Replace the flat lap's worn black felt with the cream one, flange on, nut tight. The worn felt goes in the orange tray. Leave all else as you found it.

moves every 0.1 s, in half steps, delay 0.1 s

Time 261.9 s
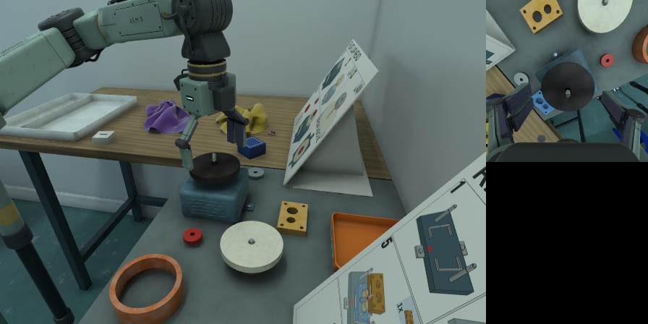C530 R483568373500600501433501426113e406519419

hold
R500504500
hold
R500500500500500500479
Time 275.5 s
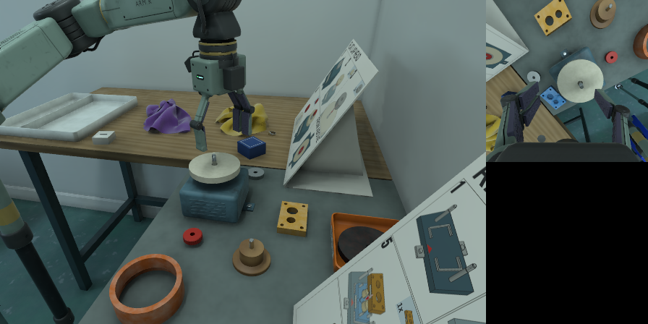C530 R490557383500600500436500423085e409511416

R562518580500464500500e535506494
R550548566501464498500e528520499
R536578548501462498500e519532505
R519596525501462498500e508540509
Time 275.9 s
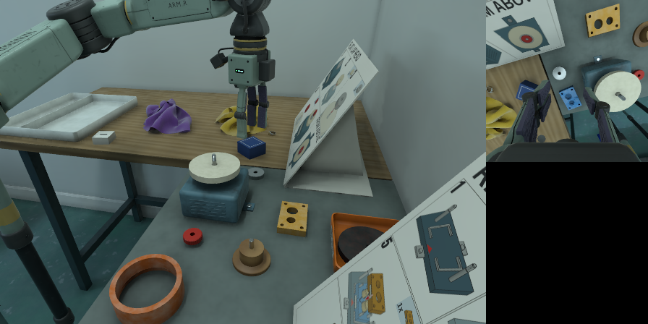C530 R502563398499600499459499409058e415514416

R507598508501466498500e500542510
R501578498501474498500e497532508
R498554499501482498500
R498528499
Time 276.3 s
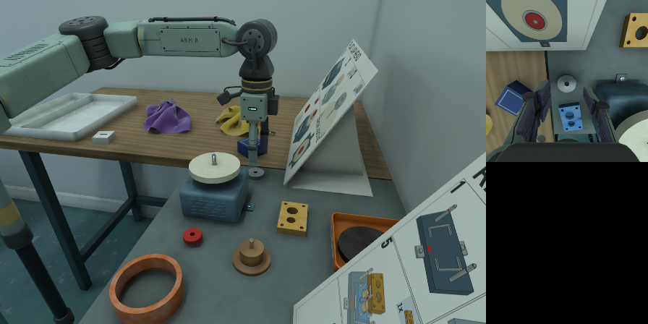C530 R504581400500600500481499402058e415521418

hold
R500500500
hold
R500502500500498500496
R500512500
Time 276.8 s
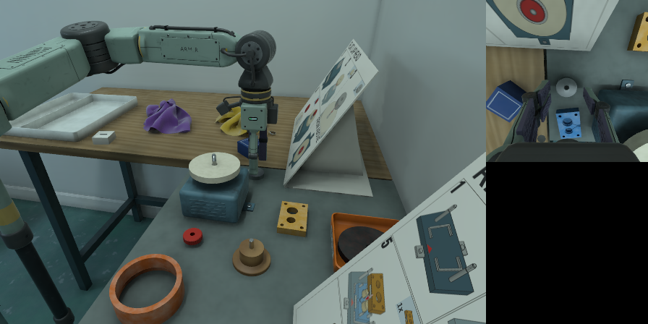C530 R504583400500600500483500401058e415522418

R499524502500500500500
R499528502
R500524500
R500514500
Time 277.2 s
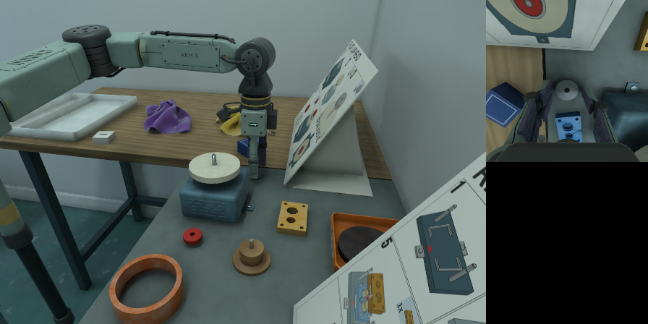C530 R504588400500600500483500401054e415525418

hold
hold
R500500500500500500477
hold
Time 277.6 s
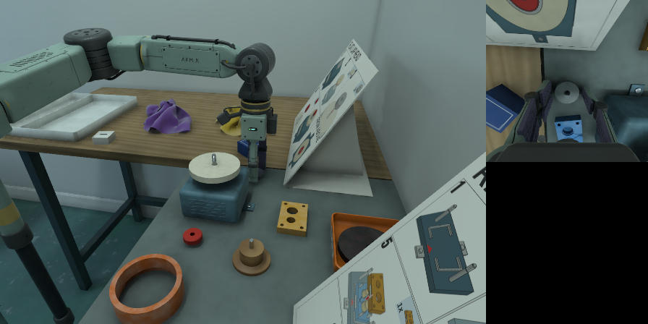C530 R504589400500600500483500401054e415525418

hold
hold
hold
hold
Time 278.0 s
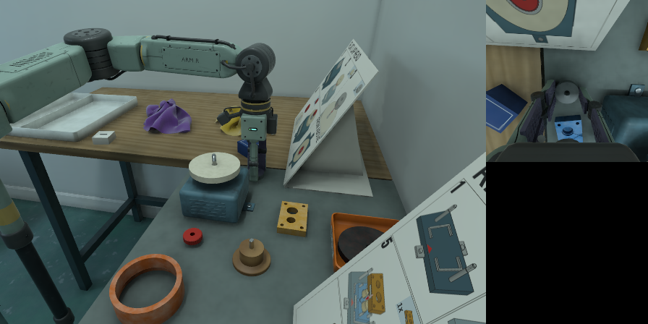C530 R504589400500600500483500401040e415525418

hold
hold
hold
hold
R500478500500498500500
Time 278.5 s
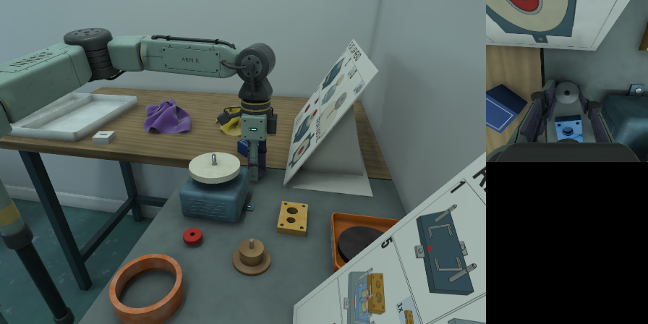C530 R504589400500600500483500401040e415525418

R500454500500494500500e501472496
R500426500500482500500e500458493
R500408500500472500500e500450490
R498396496500466500500e500444487
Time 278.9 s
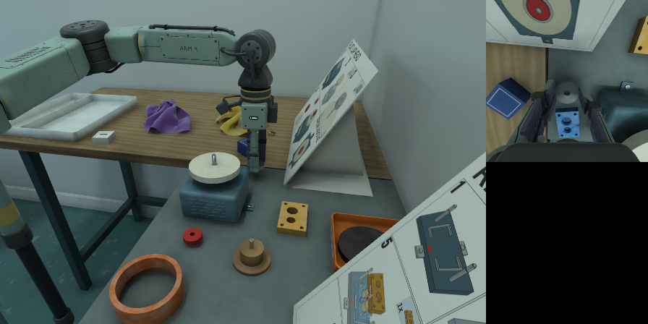C530 R504578400500600500492500400040e415518417

R493398490500464500500e497442485
R477412470500464500500e485446486
R459432448499466502500e473452489
R445462430499466502500e465462493
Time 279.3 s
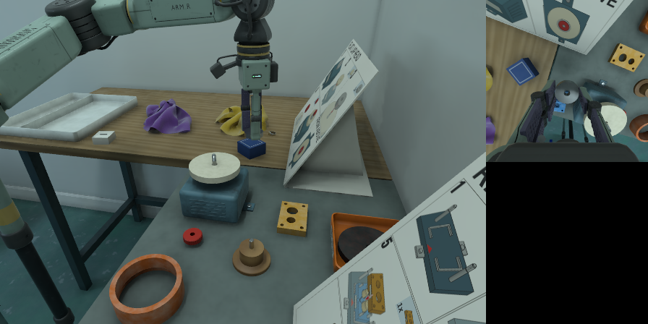C530 R500558396501600500519500402040e411506414

R439486421499464502500e464474498
R437498417499466502500e472502507
R441504422499468502500e478510509
R457514444499474502500e484506505
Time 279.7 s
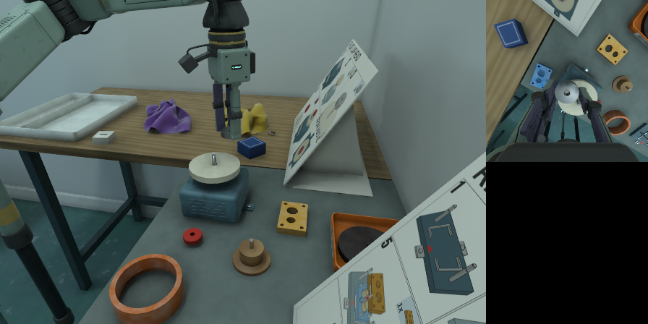C530 R488554379500600501543500410040e405504415

R477522467499482502500e490500503
R491516486
hold
R498500499498500499500
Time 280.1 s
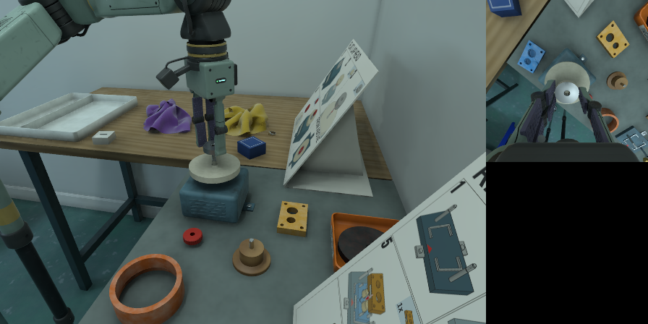C530 R483557373500600500553500415040e404504415

R500500500
R500502500500500500500
R500508500
R499514502
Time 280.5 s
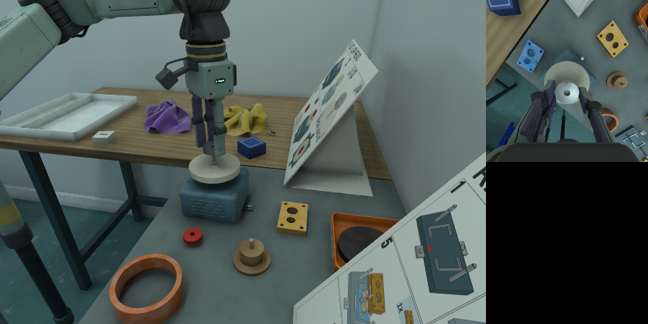C530 R483558373500600500553500415040e403504415

R499516502
R500516500
R500520500
R500524500
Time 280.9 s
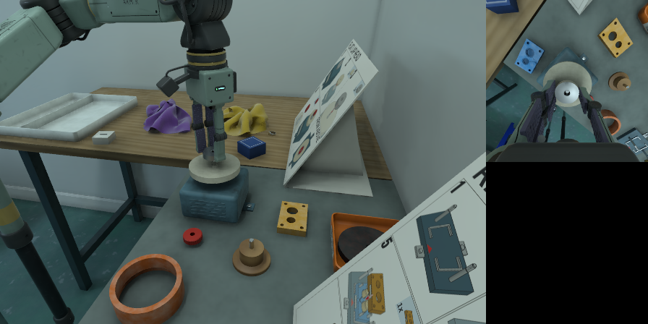C530 R483561373500600500553500415040e403506416

R498522499
R498516499
R500508500
hold
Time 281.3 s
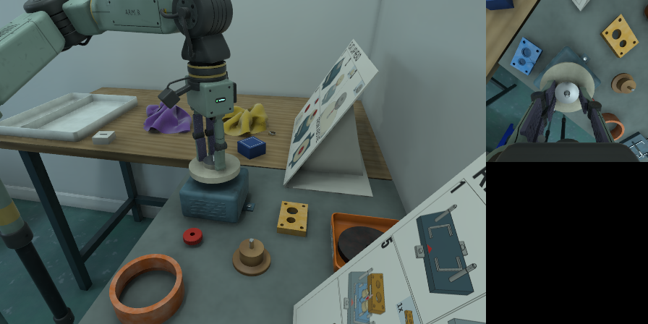C530 R483565373500600500553500415040e404508417

hold
R500506500500500500510
hold
hold
R502502501
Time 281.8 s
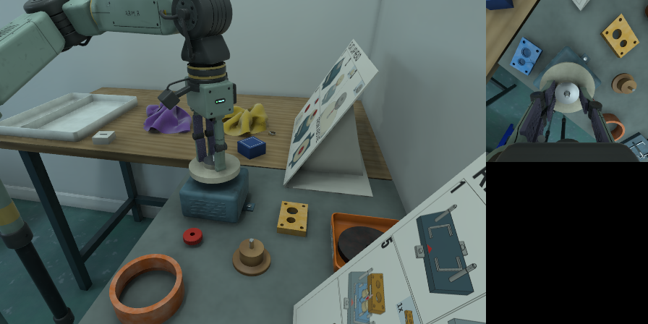C530 R483566373500600500553500415047e404508417

hold
hold
hold
hold
R500478500e496484495
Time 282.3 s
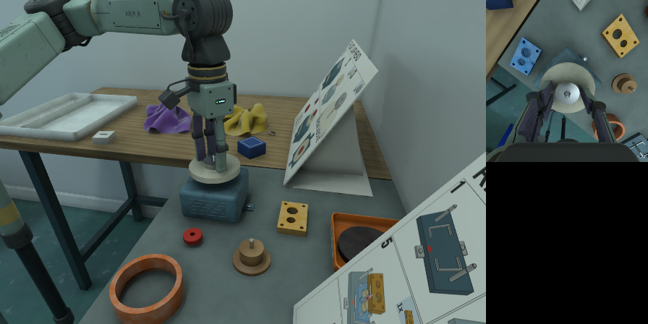C530 R483566373500600500553500415050e404508417

R498458496500496500500e497474490
R492452474500484500500e503476490
R485462451500472500500e514494495
R479478431500464500500e521496496
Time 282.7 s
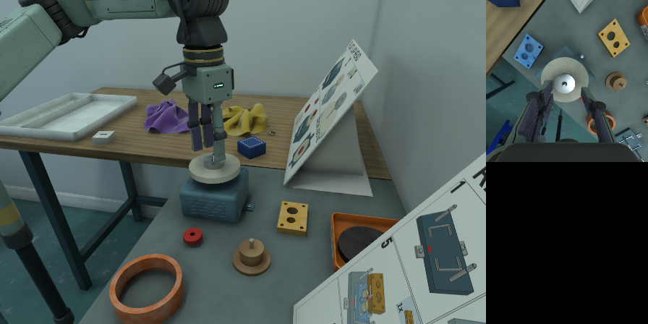C530 R481557368500600500562500422050e404504415

R475496421500462500500e532508497
R473514419499462502500e535504494
R476528426499462502500e538512496
R481550445500462500500e536528502
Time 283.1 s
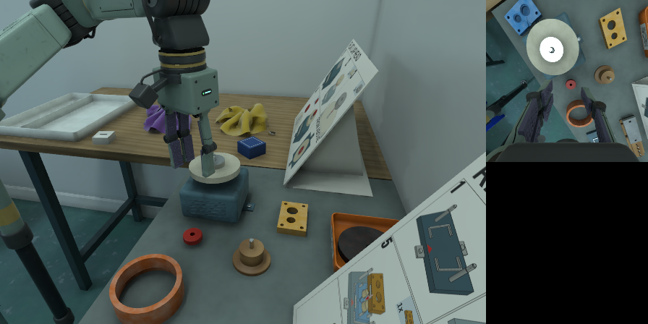C530 R476559351500600500582500442050e411505414

R489570464498464499500
R496582482497462500500
R499584494499462502500
R500570500500470500500
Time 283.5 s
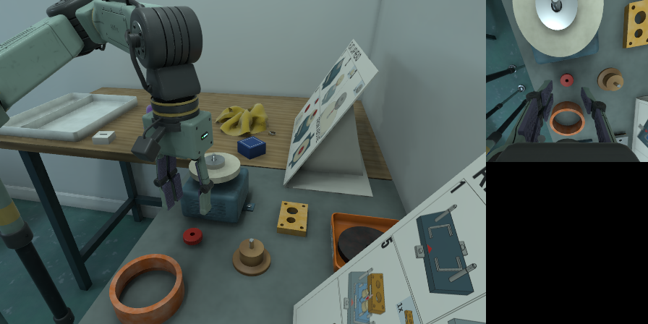C530 R474575346499600500594501467050e416511415

R500550500498478499500
R499524502e497502500
R499508502e497494498
R500500500501500498500e498496499
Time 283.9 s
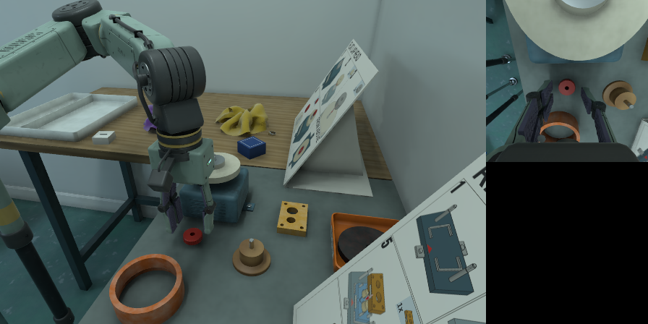C530 R474582346500600500597500476050e416512415

hold
R500500500500500500500
R500502500500500500496
R502514501
R503528500
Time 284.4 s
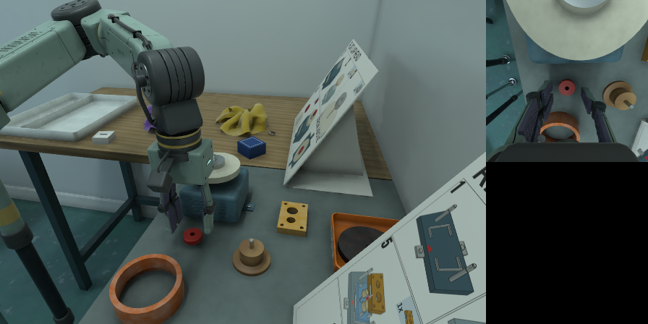C530 R474583346500600500597500477049e416513415

R500532500
R500528500
R500516500
hold
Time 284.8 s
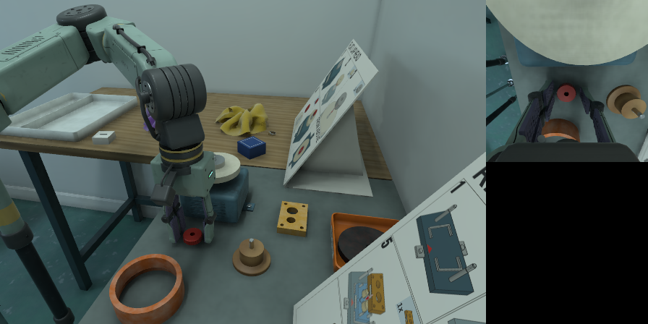C530 R474589346500600500597500477046e418516416

hold
R500500500500500500477
hold
hold
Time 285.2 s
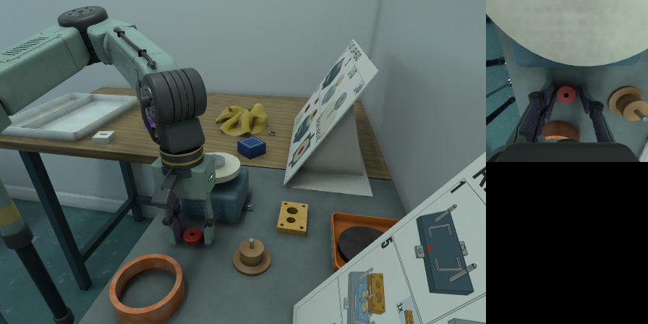C530 R474589346500600500597500477039e418516416

hold
hold
hold
hold
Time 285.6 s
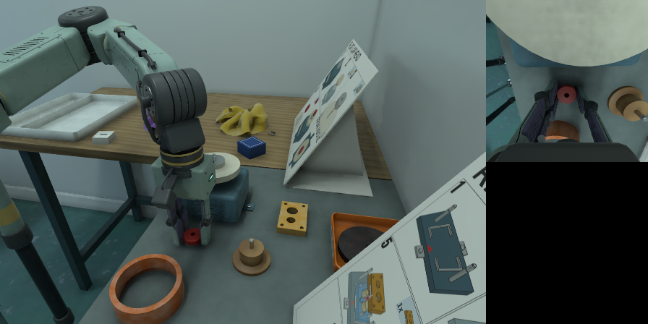C530 R474589346500600500597500477032e418516416

hold
hold
hold
R500482500500498500500
R500460500500494500500
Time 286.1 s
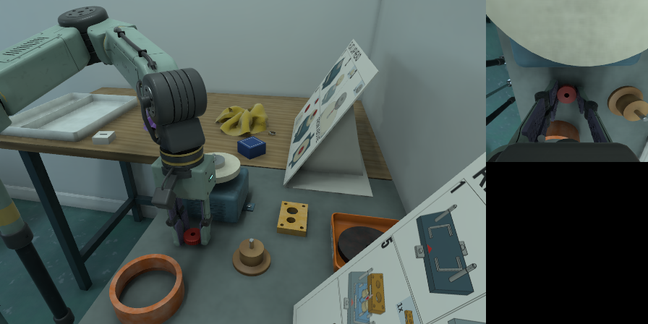C530 R474588346500600500597500477032e417515416

R499440502500482500500
R499428502500472500500e484456491
R500424500499468502500e485450486
R502424501499466502500e492472491
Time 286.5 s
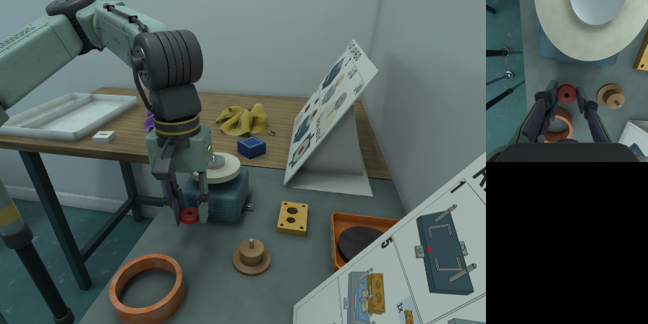C530 R474573346500600500600500495032e414507414

R504422508500464500500e493494500
R507426518500466500500e490488497
R511440536500466503500e480480497
R516452552500464503500e471478498
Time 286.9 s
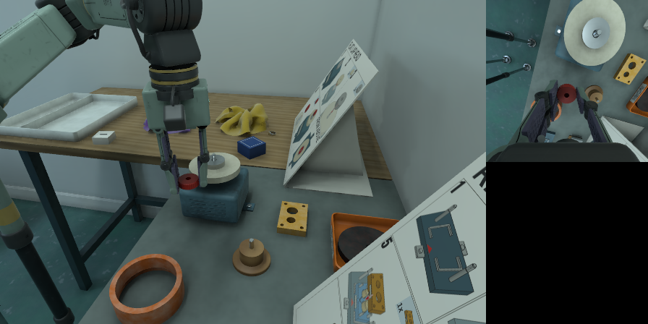C530 R476558350500600500598500520032e411503413

R520472566500466500500
R523490573501468498500
R523500575500466500500
R524502571500466500500
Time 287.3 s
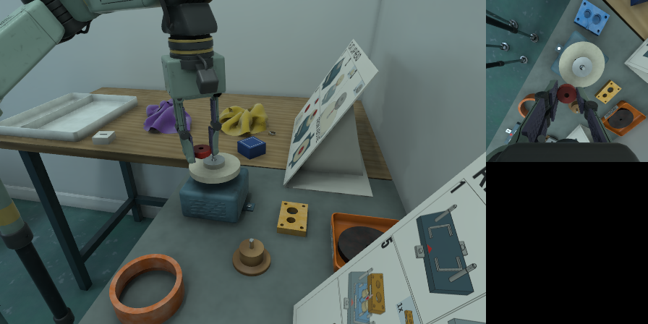C530 R480554366500600499589501545032e405503414

R517512551503474500500
R508520529503482500500
R503516512501490498500
hold
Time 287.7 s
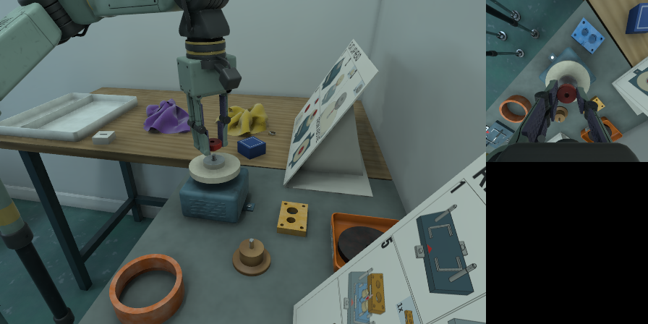C530 R483557373500600500582500557032e403504415

hold
hold
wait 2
R501506498500498500500
R501512498500496500500e501496498
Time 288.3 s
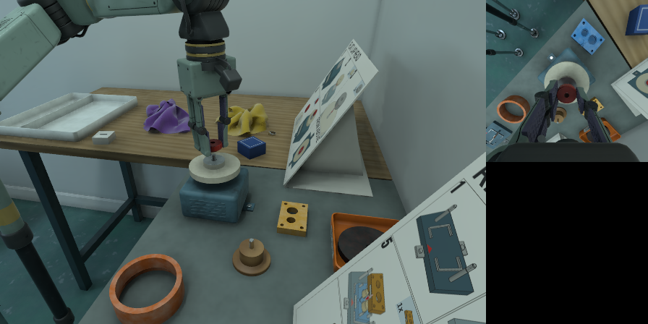C530 R483558373500600500582500558032e403504415

R501514498
R500514500500498500500
R500514500
R501512498
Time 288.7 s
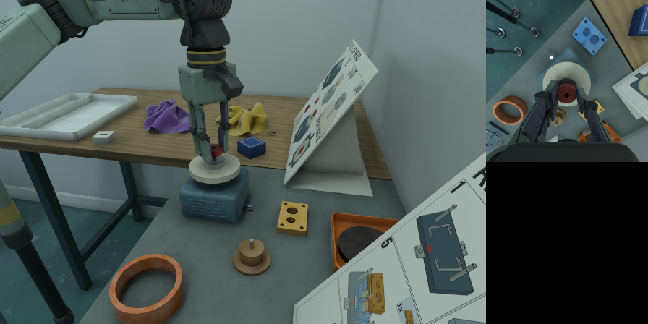C530 R483561373500600500581500559032e403504415

hold
R501502498
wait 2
R501502498500546500500
R501502498500590500500e512536511
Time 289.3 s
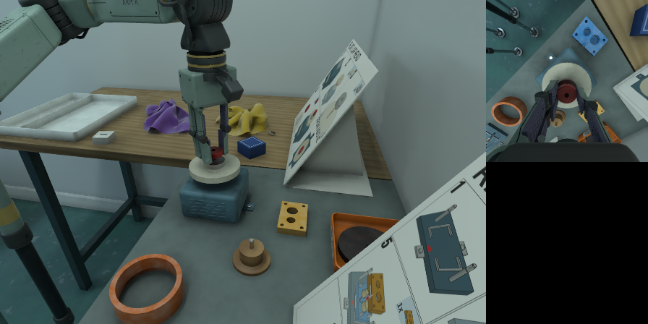C530 R483561373500600500583500556032e404506416

R501502498500606500500
R501502498500610500500e513540510
R501502498499612502500
R501502498500612500500e511530506
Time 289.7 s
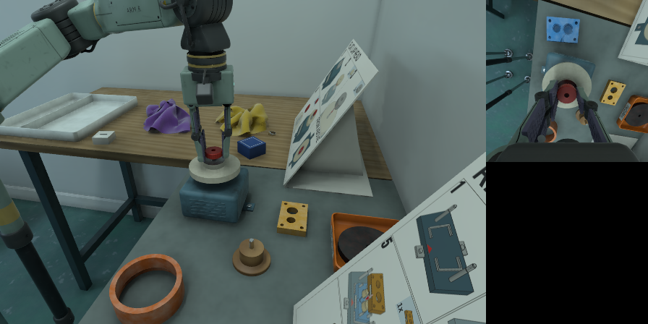C530 R483561373500600500598500482032e406515418

R501502498500612500500e502504501
R500502500500610500500e502506501
R500502500500610500500e503504500
R500502500500608500500e500502500
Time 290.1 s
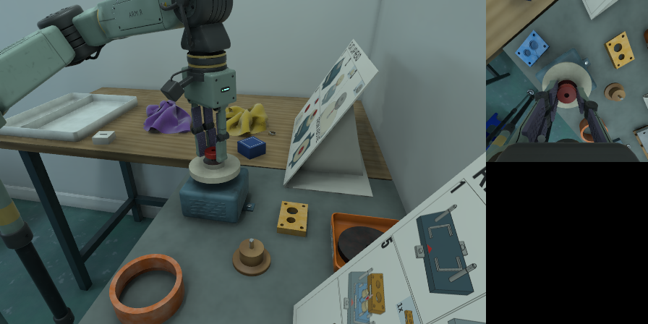C530 R483561373500600500554500416032e407516419

R500502500500610500500e503504500
R500502500500610500500e498494499
R500502500500610500500e500500500
R500502500500610500500e498494499
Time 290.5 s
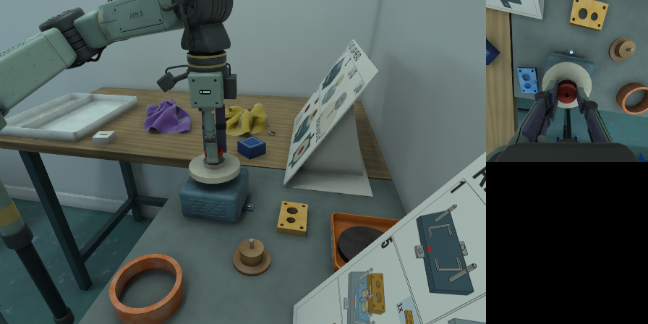C530 R483561373500600500477500403032e406516419

R500502500500610500500e503504500
R502502501500610500500e504508501
R502502501500608500500e500498500
R502502501500610500500e502504501
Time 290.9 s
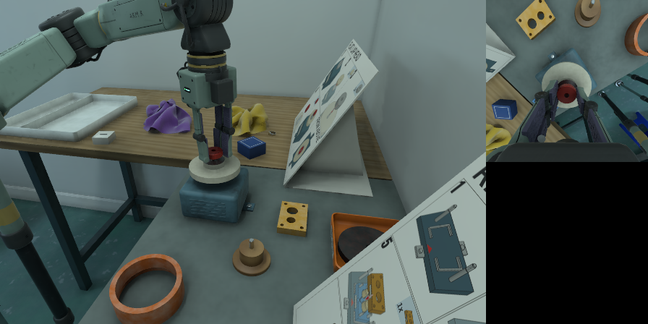C530 R483561373500600500413500450032e407516419

R502502501500610500500e498494499
R502502501500612500500e500500500
R502502501501610498500e498496499
R502502501500608500500e500500500
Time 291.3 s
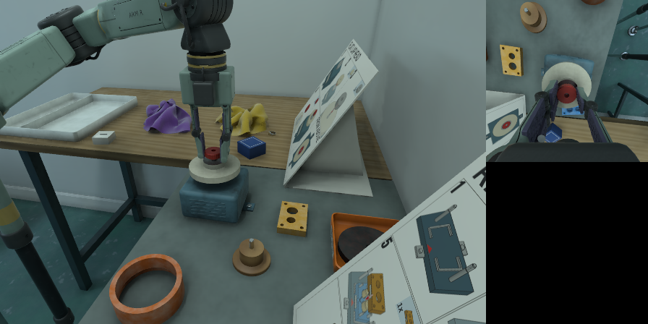C530 R483561373500600500404500529032e406516419

R503502500500608500500e503510502
R503502500500610500500e500498500
R503502500500610500500e499502502
R503500500500608500500e508520503
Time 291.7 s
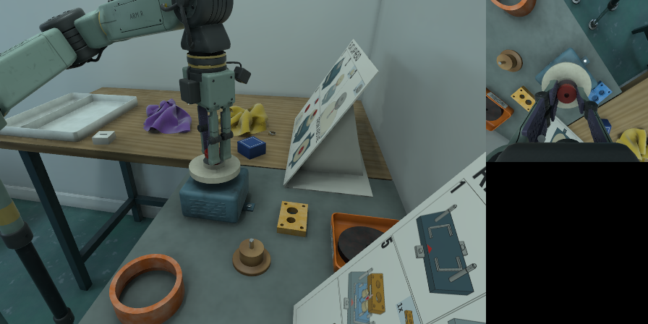C530 R483561373500600500454500589032e407516419

R503500500500610500500e511534506
R503500500498604499510
R503500500498566499508e508524503
R501500498500524500500
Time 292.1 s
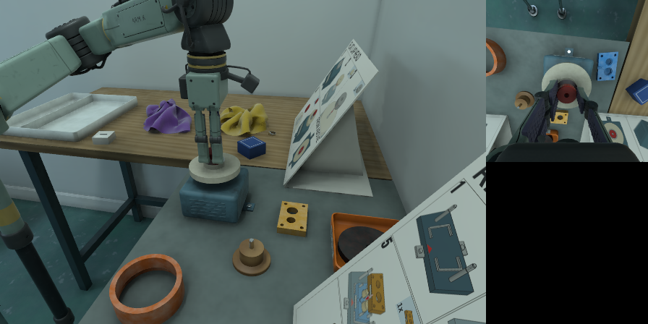C530 R483561373500600500528501596036e409523419

hold
hold
hold
R500500500500456500500e494484498
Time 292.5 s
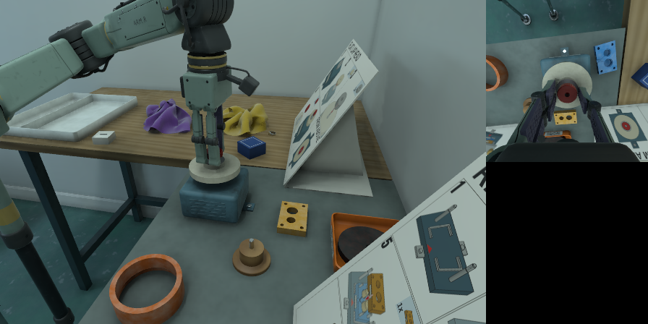C530 R483562373500600500532500595040e409523419

R500500500500412500500
R500500500500394500500e488468496
R500500500500392500500e488460493
R500500500500394500500
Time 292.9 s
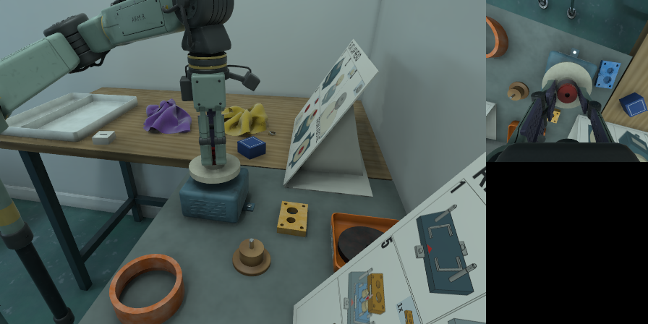C530 R483562373500600500471500596040e407516418

R500498500500394500500e486462492
R500498500500390500500
R500500500500392500500e486458489
R500500500500394500500e492478494
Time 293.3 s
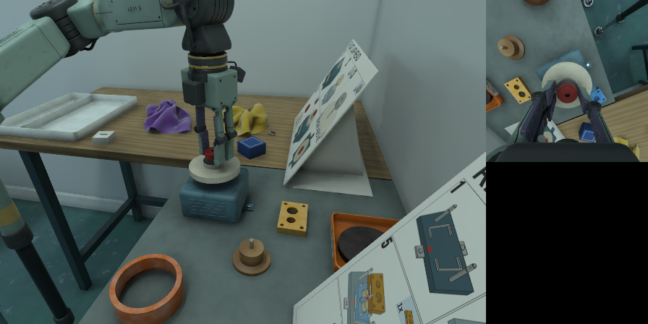C530 R483561373500600500412500547040e404508416

R499500502500392500500e497492498
R500500500500392500500
R500500500500392500500e500500500
R500500500500394500500
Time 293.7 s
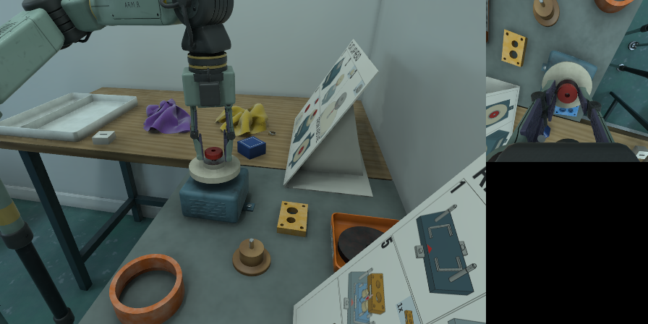C530 R483561373500600500405500470040e404506416

R500500500500392500500e500508503
R500498500500394500500
R500500500500394500500e502504501
R500500500500392500500
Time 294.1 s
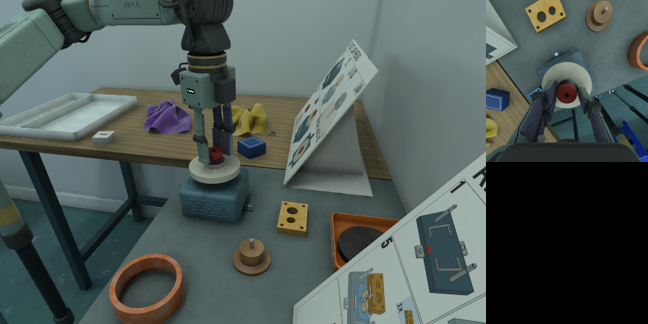C530 R483561373500600500455500411040e404506416

R500502500500392500500e503508502
R500500500500392500500
R500500500500394500500e503510502
R500500500500392500500
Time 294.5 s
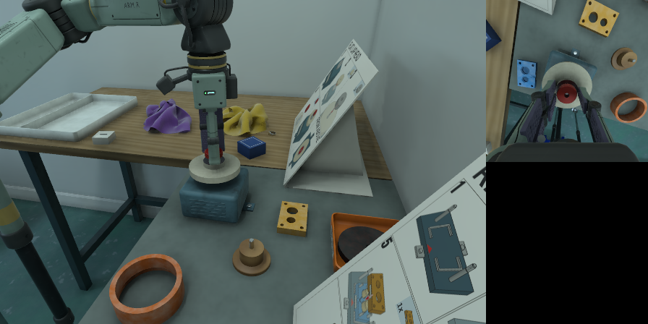C530 R483561373500600500532500405040e404506416

R500500500500390500500e500500500
R500500500500394500500e500498500
R500500500500394500500e500506503
R500500500500392500500e500502500
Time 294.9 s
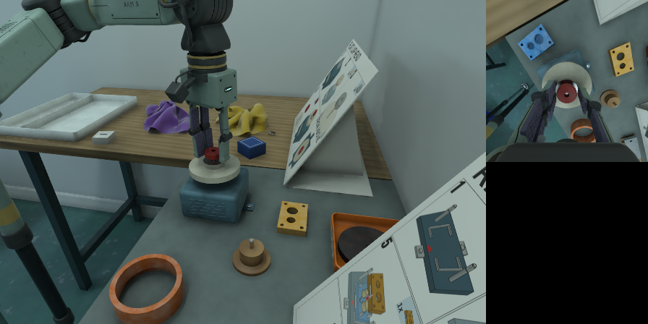C530 R483562373500600500590500457040e404506416

R500500500500394500500e500494497
R500500500500394500500e500500500
R500500500500402500483
R500500500500440500500
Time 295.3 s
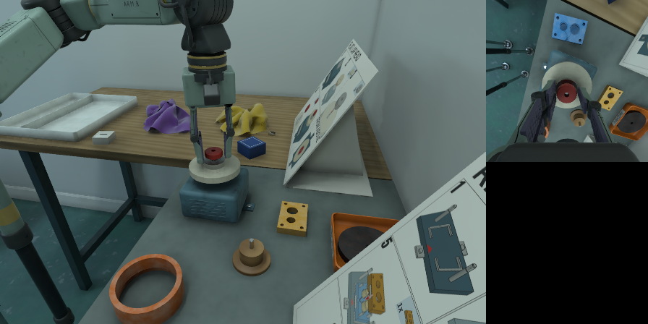C530 R483562373500600500594500534040e404506416

R500500500500488500500
R500500500500544500500
R500500500500588500500
R500500500500608500500e510542513
